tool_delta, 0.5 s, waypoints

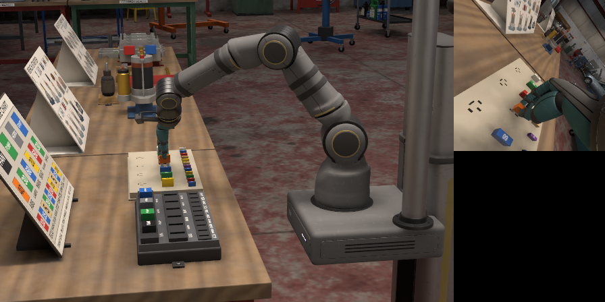R -176 584 1941, 0 100 0, -13 0 99, 4, tips 13 30 105, 21 46 106, 6 48 105. Base. Camera 628, 0 29 96, 100 1 0

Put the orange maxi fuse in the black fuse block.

R503400460500500500496t502517494i498490496m499494497 B500501500
